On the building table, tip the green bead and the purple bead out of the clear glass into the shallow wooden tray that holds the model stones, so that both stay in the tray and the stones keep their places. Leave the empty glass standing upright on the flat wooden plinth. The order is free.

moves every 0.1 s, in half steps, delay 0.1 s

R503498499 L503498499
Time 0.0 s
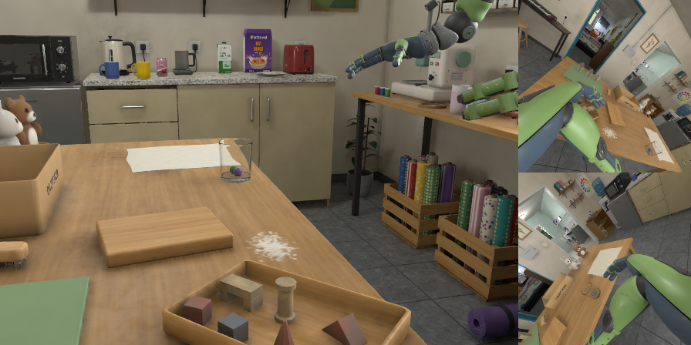C515 R569518554433539437439520577118t515472641i523610644m506610644e658414533 L572515385460534585589493544118t515527641i523390644m506390644e672420343

R490504502502498501500
R469514504506496501500
R442528507512494504500
R420538510516492504500
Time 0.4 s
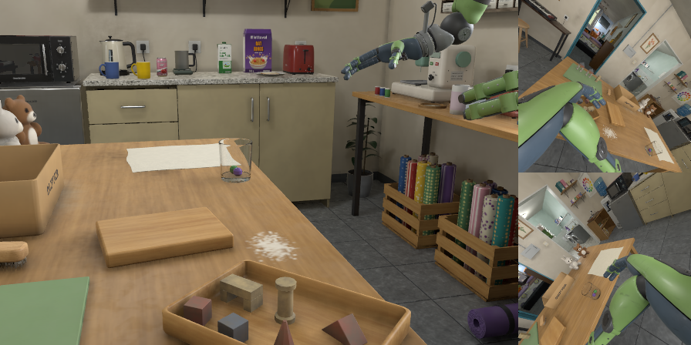C515 R566519554434540437438518576118t515472641i523610644m506610644e656415535 L572515385460534585589493545118t515527641i523390644m506390644e672420343

R402548509518490505500
R392552511520490506500
R387556508521490507500
R385556507524490506500
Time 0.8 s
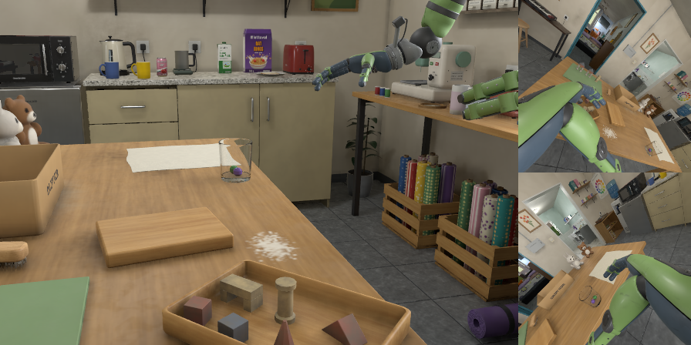C515 R550527556436544437433509574118t515472641i523610644m506610644e644422547 L572515385460535585589493545118t515527641i523390644m506390644e672420343

R386558501524490506500
R387560499524490506500
R390562493523490508500
R390562489523490508500e417576528
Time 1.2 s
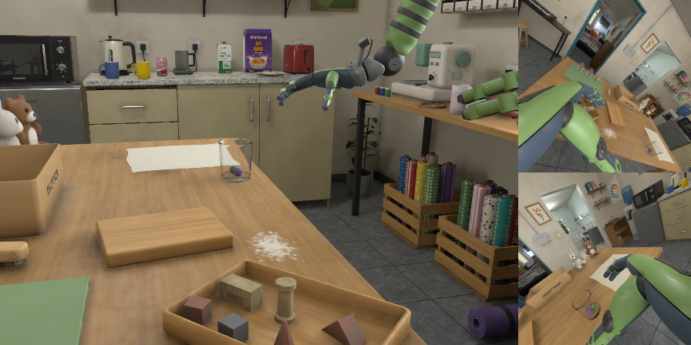C515 R529539557439551439428496569118t515472641i523610644m506610644e628434556 L572515385460535585589493545118t515527641i523390644m506390644e672420343

R398560482521490507500e423572520
R411556475520490506500
R431548472516492504500
R451538474512494502500
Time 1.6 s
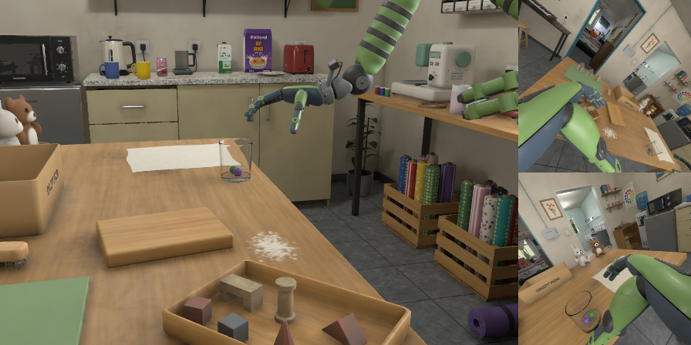C515 R510551554441557442423484562118t515472641i523610644m506610644e613447560 L572515385460535585589493545118t515527641i523390644m506390644e673420343

R472522480508498502500
R488508489
R499500497
hold
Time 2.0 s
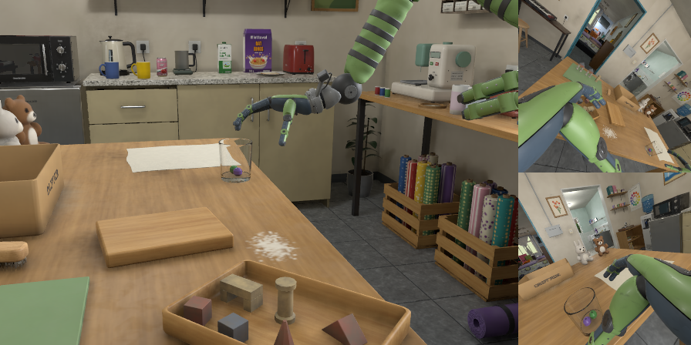C515 R503557550442559444422479559118t515472641i523610644m506610644e606453559 L572515385460535585589493545118t515527641i523390644m506390644e673420343

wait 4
R504494497
hold
hold
hold
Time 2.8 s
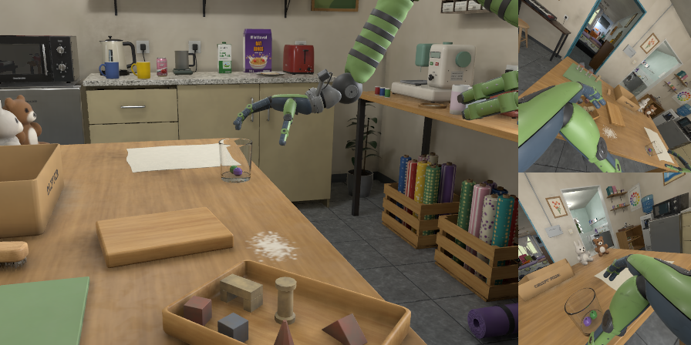C515 R503557550442559444422479559118t515472641i523610644m506610644e607452559 L572515385460535585589493544118t515527641i523390644m506390644e673420343

R516484508t500503501i500497500m500497500
R526476516t500505502i500497501m500498500
R520482509t500515505i499489502m500494501
R501502489t500503501i500499500m500499500
R472528467t500498499i500500499m500499500
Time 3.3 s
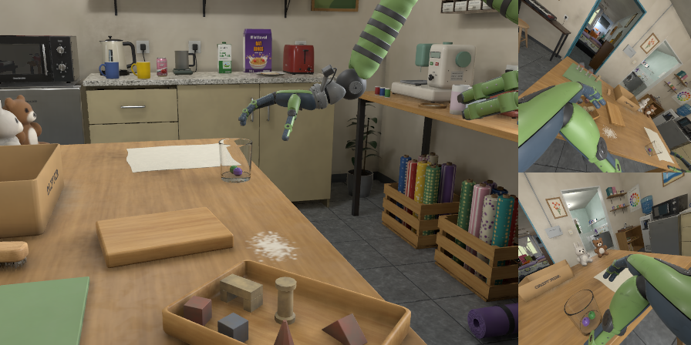C515 R506554552442559444422479559114t515478643i523606645m506608644e609450559 L572514385460535585589493544118t515527641i523390644m506390644e673420343

R455546453
R448554445e446554491
R450552449i500501500
R456544454
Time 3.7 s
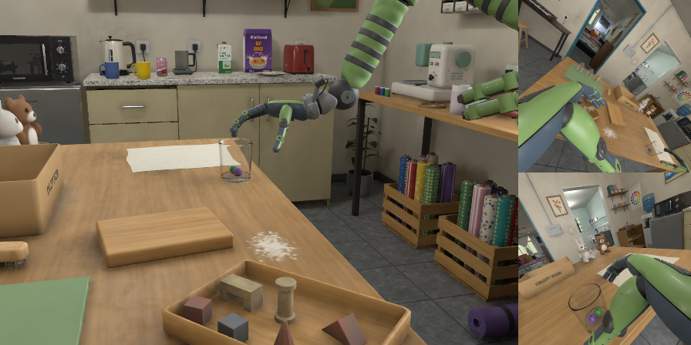C515 R500560546442559444422480559114t515477642i523606644m506607644e602456558 L572515385460535585589493545118t515527641i523390644m506390644e673420343

R462538461t500504501i500497500m500498500
R468532467t500507501i500491500m500492500
R476526473i500490500m500490500
R486514484t500504500i500495500m500495500
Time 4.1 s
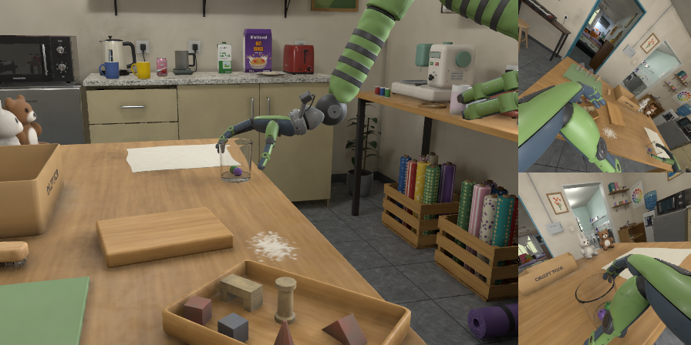C515 R491569537442559444422480559109t515480643i523603644m506604644e594464555 L572515385460535585589493545118t515527641i523390644m506390644e673420343

Rt500503502i500497500m500496500
Rt500507501i500495500
Rt500501499i500498500
Rt500500501i500495500m500495500
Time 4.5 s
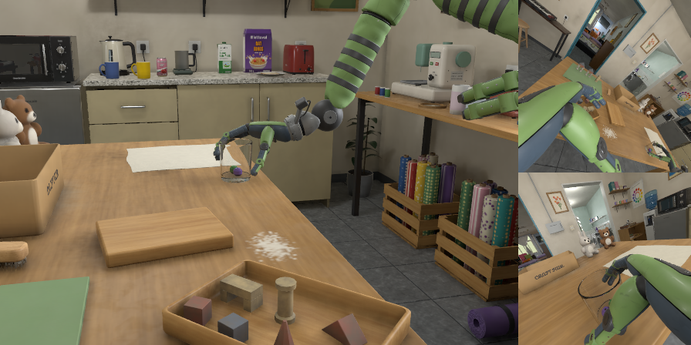C515 R489571535442559444422479559096t515485645i523596644m506597644e592466554 L572515385460535585589493545118t515527641i523390644m506390644e673420343

Rt500502499i500495500m500495500
Rm500495500
Rt500507498i501500500m500495500
Rt500505499i500501500m500495500
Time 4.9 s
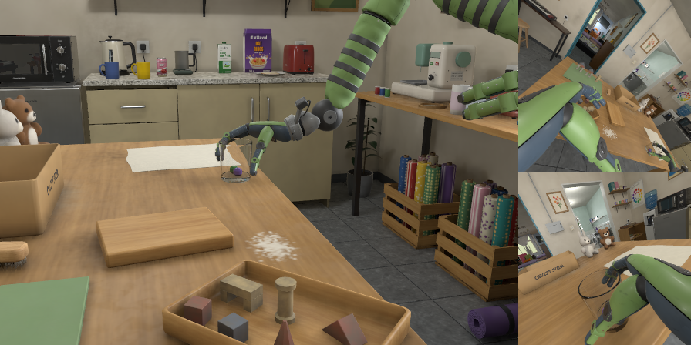C515 R489571535442559444422479559090t515487644i523591644m506592644e592466554 L572515385460535585589493545118t515527641i523390644m506390644e673420343

Rt500499500m500495500
R501496498t500511504i499490500m500496499
Rt501525506i499481498m500491498
Rt501538506i499475496m500487497
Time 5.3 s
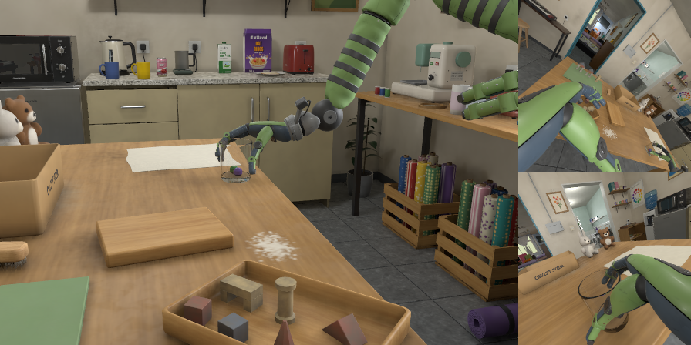C515 R489571535442559444422479559086t515489643i523591644m506589644e592466554 L572515385460535585589493545118t515527641i523390644m506390644e673420343

hold
Ri498475496m500486497
hold
Rt502530503m500485497
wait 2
R502476496 L507500483500496500500
R501452489502498501500 L511500467500492500500
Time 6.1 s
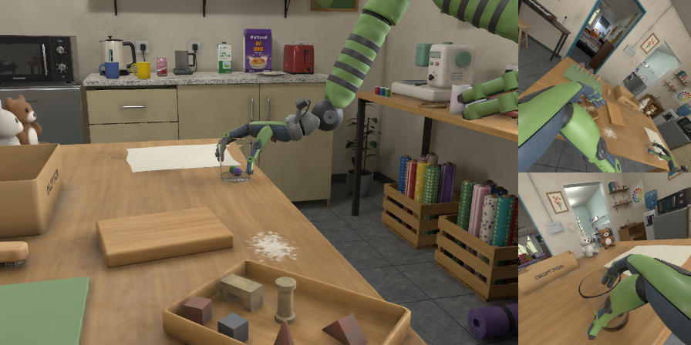C515 R489571535442559444422479559079t514495646i523590644m506590644e592466554 L572515385460535585589493544118t515527641i523390644m506390644e673420343

R500428470502494501500 L518498449500488500500
R500420448502490501500e523446483 L521498439500484500500
R498424422500486500500e518450478 L522500433500484500500
R498434402500484500500e510460473 L520500438500484500500
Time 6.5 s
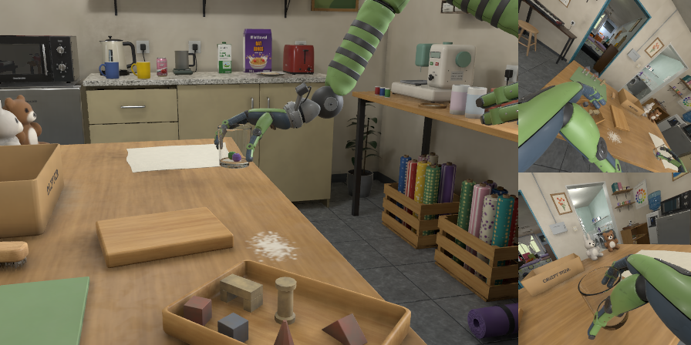C515 R489561530444560443420479556079t514496646i522590644m506589644e595458552 L574515377455535582586493550118t515527641i523390644m506390644e677419343

R495450386500476500500e499476472 L517500448500488500500
R493462381500470500500e493490478 L514498460501490503500
R491470382502466501500t503528503e487500482 L510498478
R492476380504464500500e483506482 L506498489500496500500
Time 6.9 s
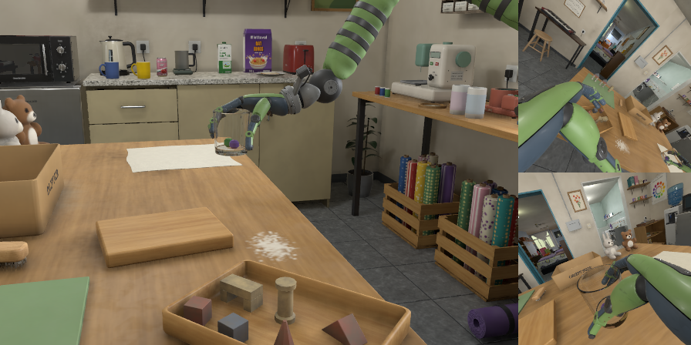C515 R488552510452560435413479545078t514496646i522590644m506589644e596453547 L577515367448534578582493557118t515527641i523390644m506390644e680419342

R493480378509462500500e478508477
R493482378513462500500e476510473
R494484379519464503500e475508466
R493484381522466505500e473508461
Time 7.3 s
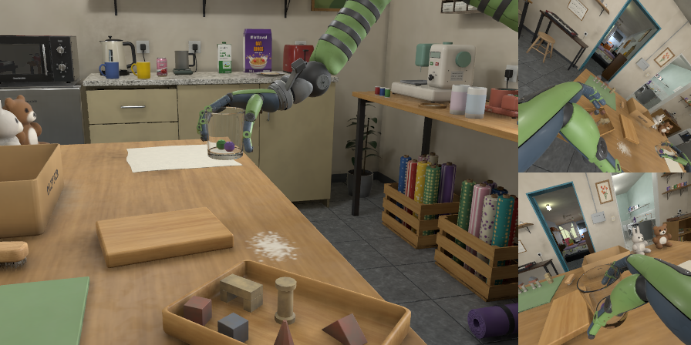C515 R487549487469563429405478522079t515496646i522590644m506589644e592454543 L577515365446534577580493559118t515527641i523390644m506390644e681418343

R495488382524466506500
R495488382526466507500
R494490384525466509500
R494490384524466510500e467522455
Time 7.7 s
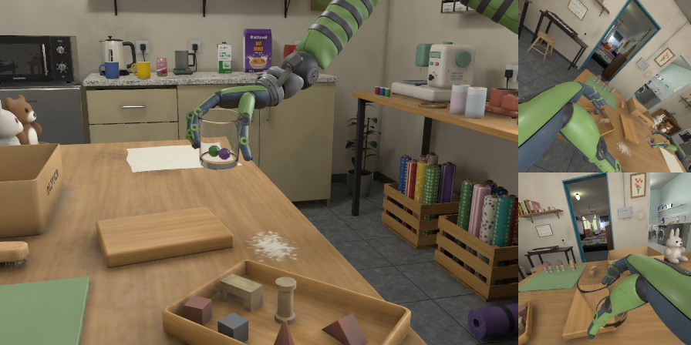C515 R486548468481571433403474500079t515496646i522590644m506589644e587455535 L577515365447534577580493559118t515527641i523390644m506390644e681418343

R494494384523466512500t501528504m499486498e465528454
R496494384523466512500
R497494383524466515500
R498494381523466517500
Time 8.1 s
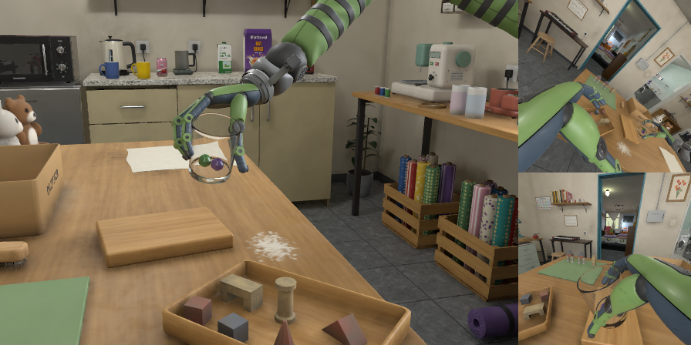C515 R486547447490580441408470475078t515497646i522590644m506589644e581459526 L577515365447534577580493559118t515527641i523390644m506390644e681418343

R498498381520466518500
R497498383520466518500
R499500384519466519500
R499500384516468520500
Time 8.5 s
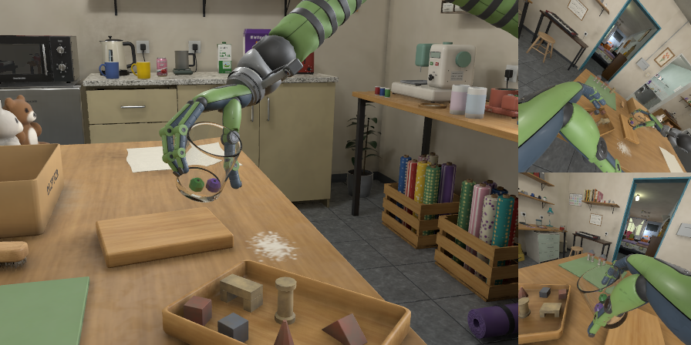C515 R485548423494588452421466448076t515498647i522589644m506589644e577461507 L577515365446534577580493559118t515527641i523390644m506390644e681418343

R499500391513474518500
R500500402512480516500t501525503i500474497m500486498
R500500423508486511500
R502498442504488509500
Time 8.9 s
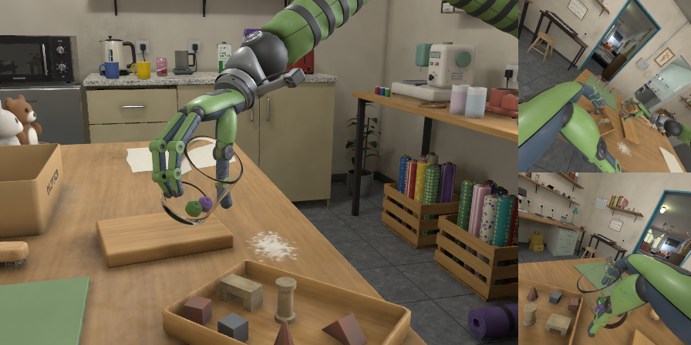C515 R484549402492591460436464432076t515498647i522589644m506589644e575465489 L577515365447534577580493559118t515527641i523390644m506390644e681418343

R501498469502494505500
hold
hold
hold
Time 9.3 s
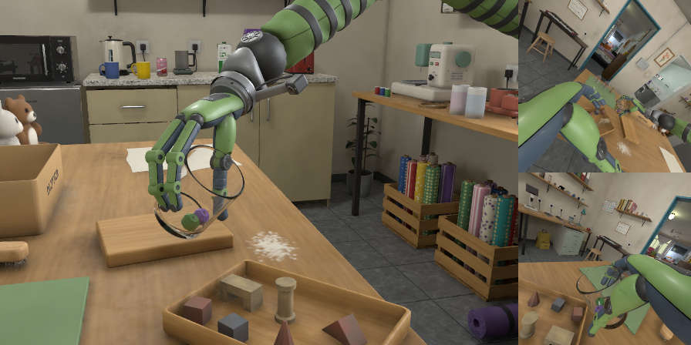C515 R484549394490592462441464428075t515498647i523588644m506588644e575468482 L577515365447534577580493559118t515527641i523390644m506390644e681418343

R501496503
hold
Rt502524502i498476496
L503498504
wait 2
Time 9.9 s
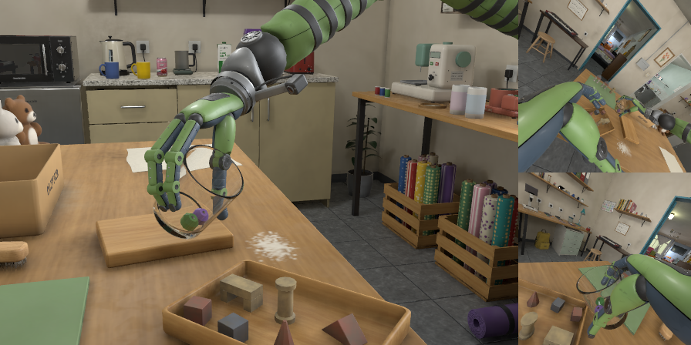C515 R484549394490592462441463428077t515496646i523588644m506588644e575468482 L577515365447534577580493559118t515527641i523390644m506390644e681418343

Rt502525503m499488498
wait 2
R501494503503500506500
R499494502509500514500e506492494
R502498501514500521500
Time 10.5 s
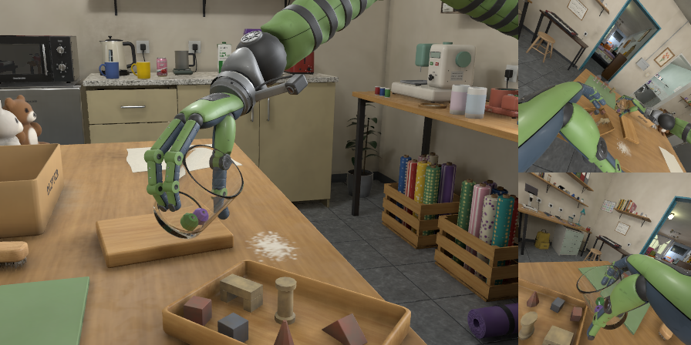C515 R484549395490592462441463428079t515495646i522588644m506588645e575468482 L577515365447534577581493559118t515527641i523390644m506390644e681418343

R505508496517500527500
R509518491520500531500
R513528489522500535500
R516532486524500536500
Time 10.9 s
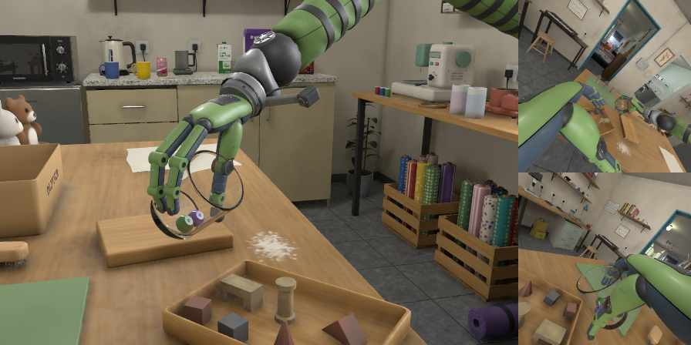C515 R483551394475592472447462424079t515495646i522588644m506588645e575467485 L577515365447534577581493559118t515527641i523390644m506390644e681419343

R516532488524500536500t501525503
R515528485521500536500
R517526482521498536500
R518524483521500536500t500525504i499477497
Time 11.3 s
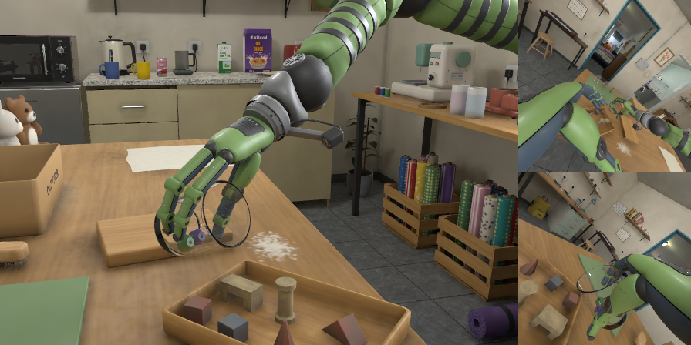C515 R484557393457589484454463419079t515494645i522588644m506588645e569480495 L577515365447534577581493559118t515527641i523390644m506390644e681419343

R518520483523500537500
R518514487524500536500
R517506489522500535500
R516498491521500534500
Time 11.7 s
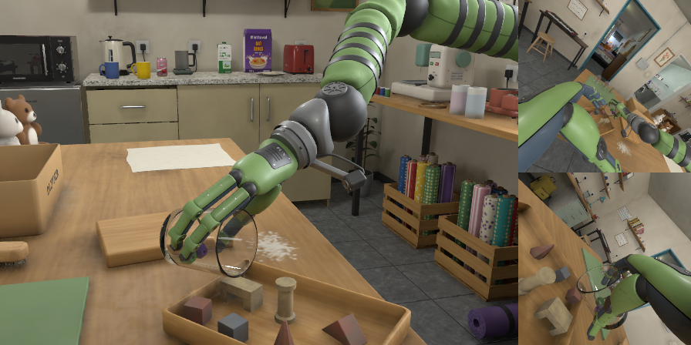C515 R486561390435576498464467413079t515494645i523588644m506588645e568487494 L577515365447534577581493559118t515527641i523390644m506390644e681419343

R518496492520500531500
R515496492519500528500
R514496494516500525500
R512494495516500522500
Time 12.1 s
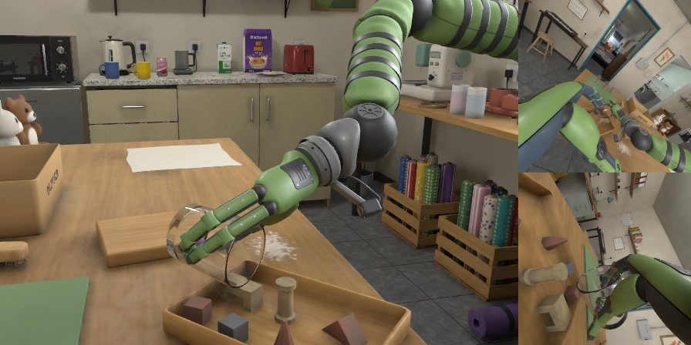C515 R488560388421561507470471409079t515495646i523588644m506588645e568487489 L577515365447534577581493559118t515527641i523390644m506390644e681419343

R512492495514500521500
R513492493513500518500
R512492495513500518500
R512490495513500518500
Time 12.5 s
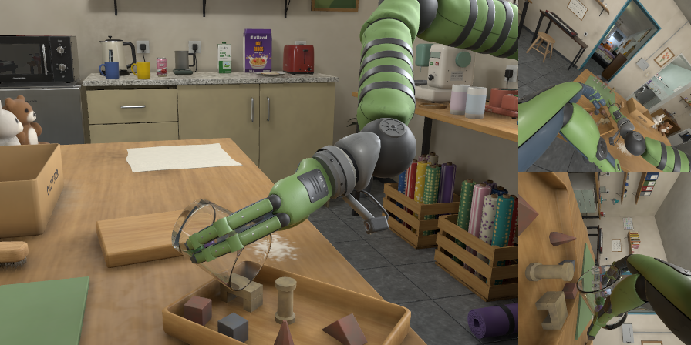C515 R490559388414550511474476407079t515495646i523588644m506588645e569487484 L577515365447534577580493559118t515527641i523390644m506390644e681419343

R511490497512500520500
R512490495512500520500e501508480
R512490495513500518500
R512490495511500517500
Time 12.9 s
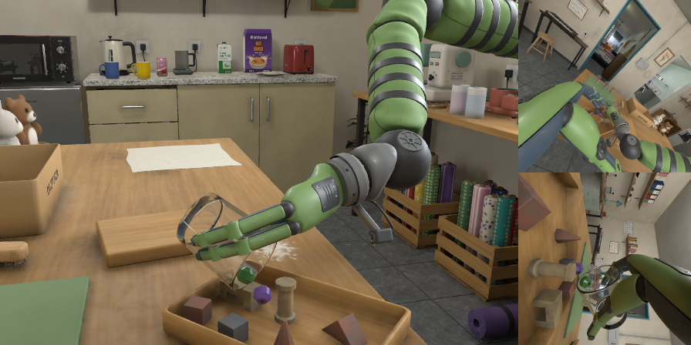C515 R491557386408537515477481405079t515495646i523588644m506588645e569487480 L577515365447534577581493559118t515527641i523390644m506390644e681418343

R511490497509500514500
R507492499504500509500
hold
hold
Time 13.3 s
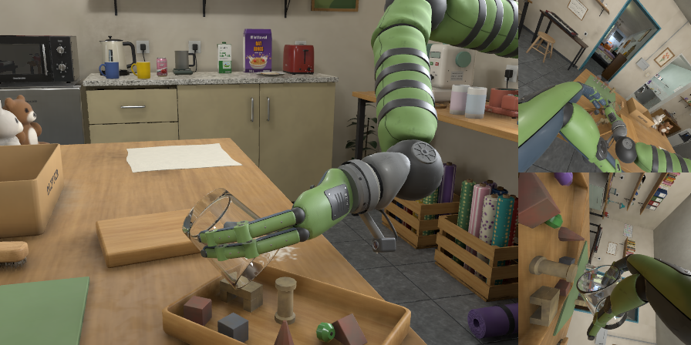C515 R493556386405528517478484404079t515495646i523588644m506588645e570487478 L577515365447534577580493559118t515527641i523390644m506390644e681418343

hold
hold
hold
R501498503
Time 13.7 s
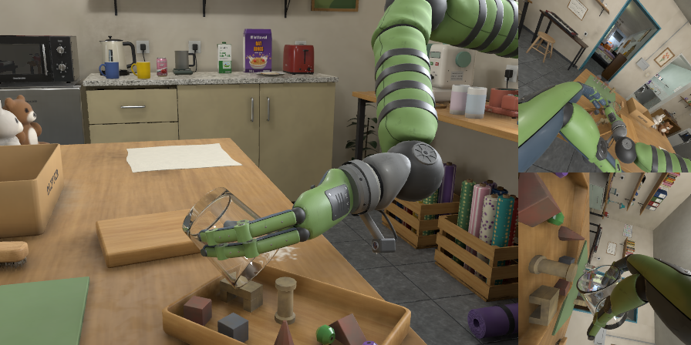C515 R493556386405527517478484404079t515495646i523588644m506588645e570487477 L577515365447534577580493559118t515527641i523390644m506390644e681418343

R500498504
hold
hold
hold
R503486499497504494500
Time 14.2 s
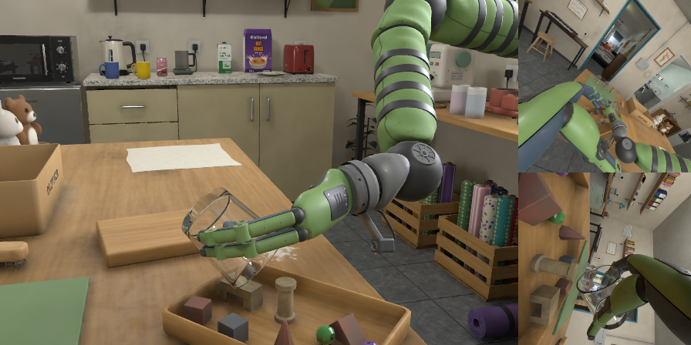C515 R492556386405527517478484404079t515495646i523588644m506588645e570487478 L577515365447534577580493559118t515527641i523390644m506390644e681418343

R503476499492508489500
R500462500487512482500
R497458505481516476500
R494452511478518473500e502476517
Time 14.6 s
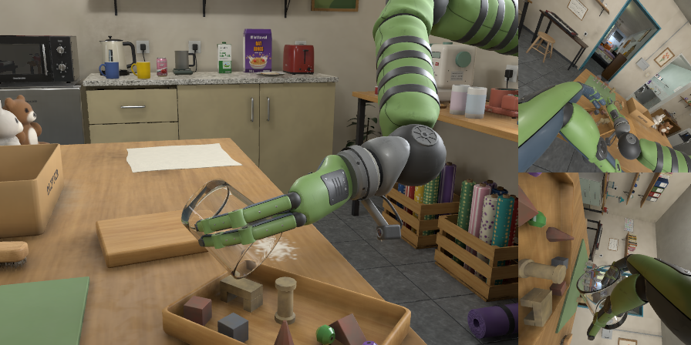C515 R492552386409536520472481406079t515495646i523588644m506588645e570485478 L577515365447534577581493559118t515527641i523390644m506390644e681418343

R492448516475518471500
R486450522473520470500
R482450529472520472500
R480458533471520473500
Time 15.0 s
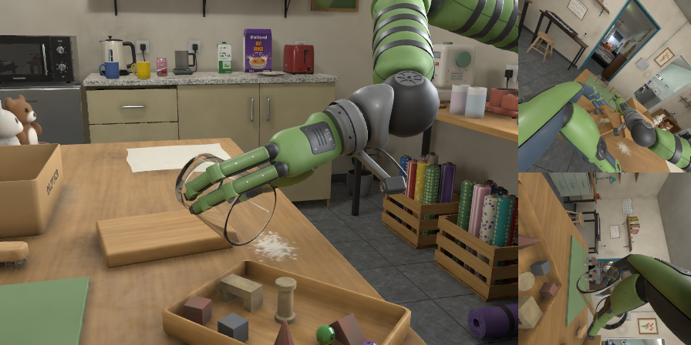C515 R491545389420556524456474414079t515495646i523588644m506588645e571479482 L577515365447534577581493559118t515527641i523390644m506390644e681418343

R477464540471520473500
R476470541470520475500
R476472544469520477500t500525503m499489499e496498541
R476476546469520477500
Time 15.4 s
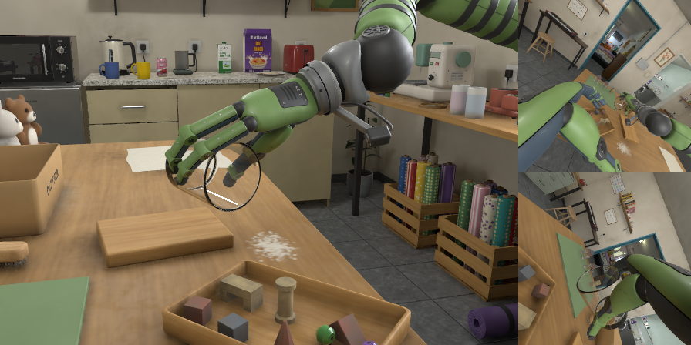C515 R487540395433571522443468424079t515495646i523588644m506588645e571475488 L577515365447534577581493559118t515527641i523390644m506390644e681418343

R475480548467520478500
R474482549467520478500
R474486549466520479500
R474488549466518482500
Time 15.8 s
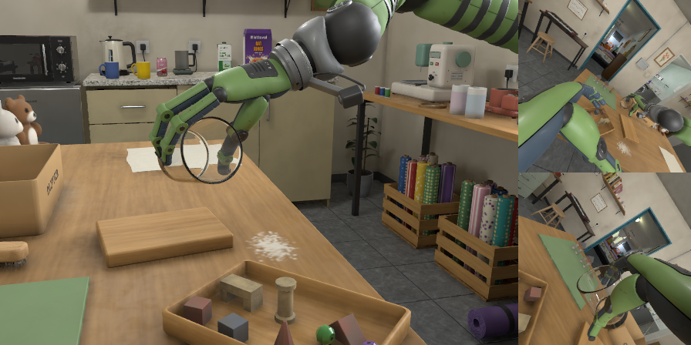C515 R483537404448585512427464442080t514494645i523589645m506588645e571475496 L577515365447534577581493559118t515527641i523390644m506390644e681419343

R475490550466518482500e494518549
R474494552466520484500
R475496550464520483500
R475498550463520485500
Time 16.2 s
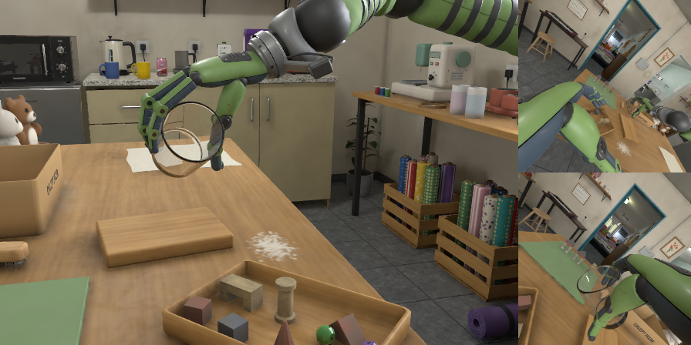C515 R478537412459591498417462460080t514494645i523589645m506588645e570478505 L577515365447534577581493559118t515527641i523390644m506390644e681418343

R477498551462520486500
R477502551463520489500
R478506550463520489500e499532549
R478510550463520489500e499540549
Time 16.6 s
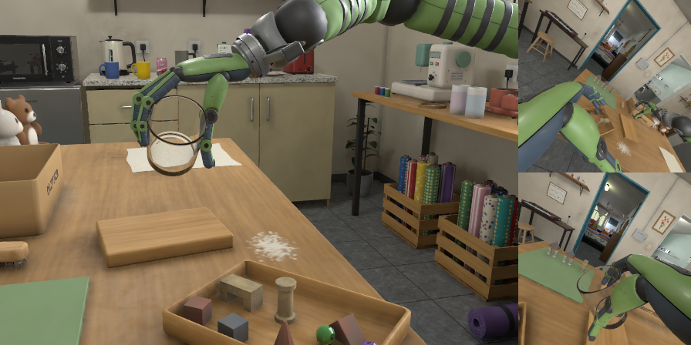C515 R474537420466592481409463480080t514494645i523589645m505589645e570481514 L577515365447534577581493559118t515527641i523390644m506390644e681418343

R478512550462520491500
R481516549463520494500
R482520547462520495500
R483522545462520495500t503525504
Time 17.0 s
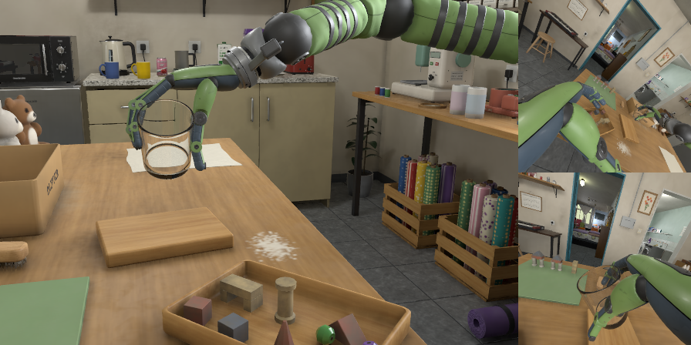C515 R470540427468588465406466499080t513494645i522589645m505589645e570488524 L577515365447534577580493559118t515527641i523390644m506390644e681418343

R484528543462518495500e503570545
R486532540461518497500
R487540536460520499500
R486552538461520502500
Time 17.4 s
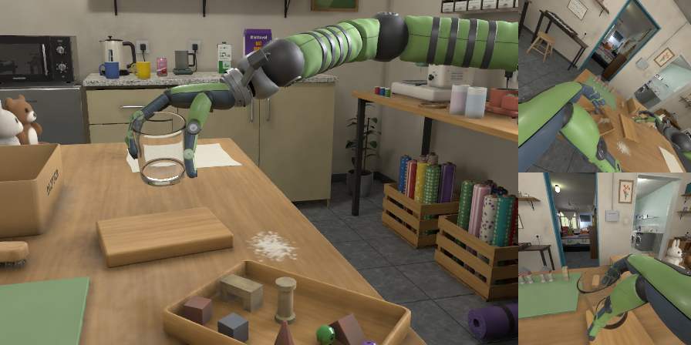C515 R466546435465577446406471521079t514494645i522589645m505588645e571500533 L577515365447534577581493559118t515527641i523390644m506390644e681418343

R486566538462520503500e516618529
R489576533468516501500e519622519
R494574524474512502500
R497560514485508503500
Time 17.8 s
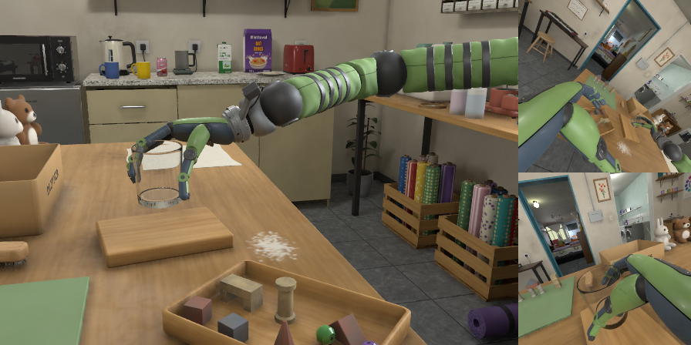C515 R463557440458563435410478537079t514494645i522589645m505588645e574520539 L577515366447534577580493559118t515527641i523390644m506390644e681419343

R498548508
R501534503
R502526501500500500500
R503514499
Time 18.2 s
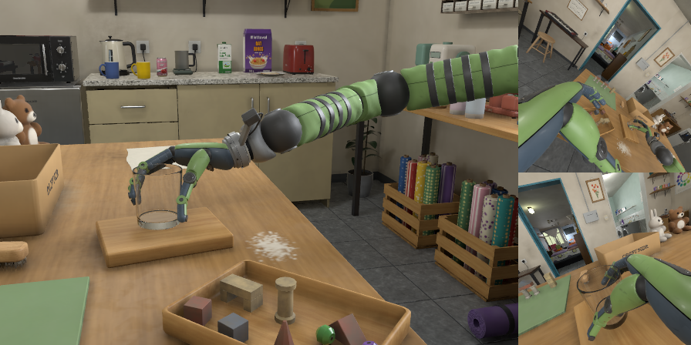C515 R462566442455559433411479541079t514494645i522589645m505588645e576531539 L577515365447534577580493559118t515527641i523390644m506390644e681418343

hold
hold
L502498501
hold
R502496501
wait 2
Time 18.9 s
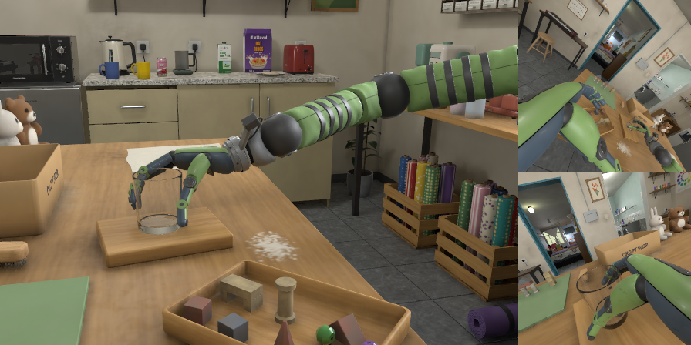C515 R462568442455560433411479541079t515494645i522589645m505588645e576532538 L577515366447534577580493559118t515527641i523390644m506390644e681418343

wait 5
Rt501524504i500478497
Rt500511502i500489499m500495499
Rt500500501i499500500m500500501
Rt500498502i500501500m500501500
Rt501502501i500501500m500502500
Rt500497499i500502500
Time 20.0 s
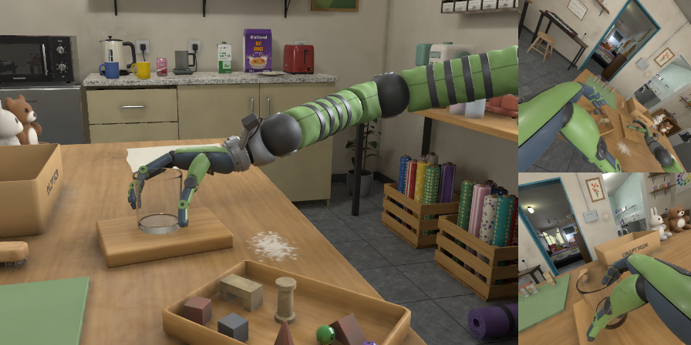C515 R462568442455559433411479541081t515493646i522590645m505589646e576532538 L577515366447534577581493559118t515527641i523390644m506390644e681418343

Rt500495498i500504500m500504500
Rt500491498i500507500m500509499
Rt500492498m500507499
Rt500493498i501504499
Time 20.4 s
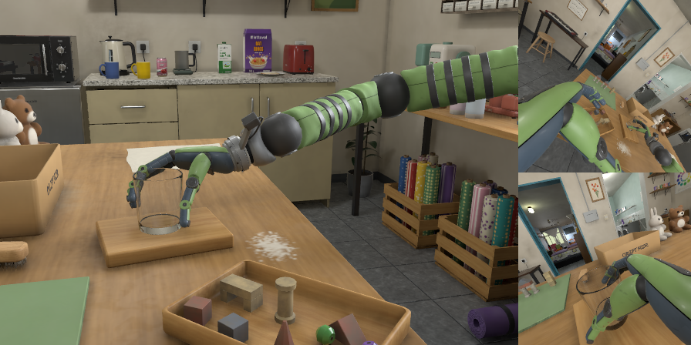C515 R462567442455559433411479541090t515489645i522594645m506594645e576532538 L577515366447534577581493559118t515527641i523390644m506390644e681418343

Rt500498498i501501499m500500499
R509492509t500496499i500505499m500505499
R516480525t500491497i500511500m500511499
R528460542t500489497i500512500m501512500
